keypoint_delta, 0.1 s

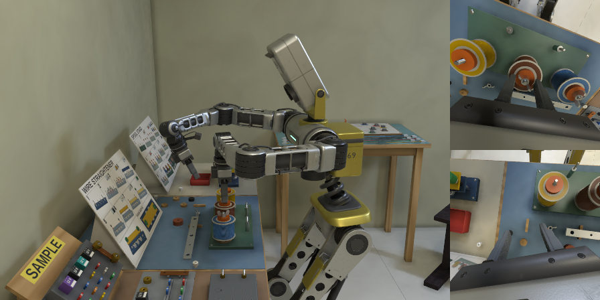R -136 586 1699, 41 90 13, 30 0 -95, 59. L -16 616 1518, 0 100 0, 6 0 -100, 38. Base. Camera 733, -1 28 96, 100 2 0

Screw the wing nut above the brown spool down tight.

R500496499 L500493500501499499500499499 B500500500
